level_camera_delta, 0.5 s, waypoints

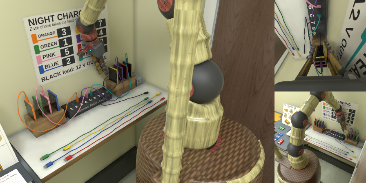R -174 533 1117, 19 94 27, -72 -5 70, 23. Base. Camera 695, 0 51 86, 100 0 0

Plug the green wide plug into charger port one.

R534474397483500511500 B500500500
